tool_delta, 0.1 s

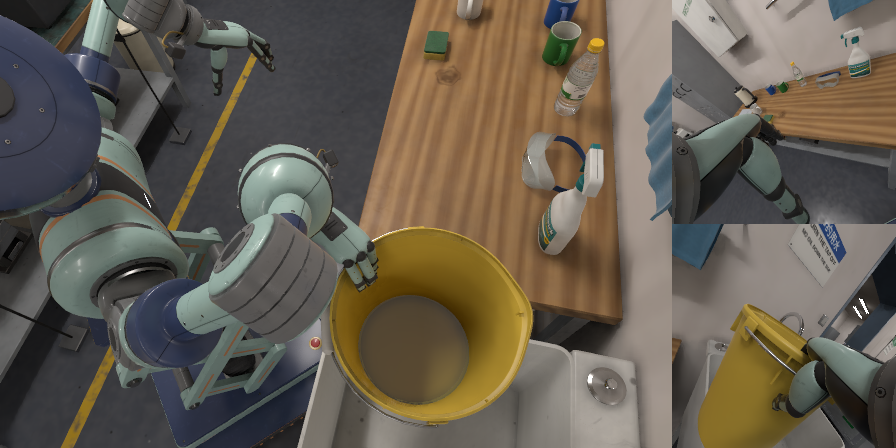R -12 683 290, 29 91 -29, 57 -41 -71, 3, tips 14 29 125, 21 45 124, 4 48 122, -13 51 121. L -244 604 687, 0 100 0, -86 0 -51, 96, tips 15 12 123, 21 -106 124, 4 -106 125, -13 -107 122. Camera 1787, -9 87 49, 100 10 0

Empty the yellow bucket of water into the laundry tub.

R490508497495497506497t505541482i498487493m500499499r501497498 L499501500500500500500
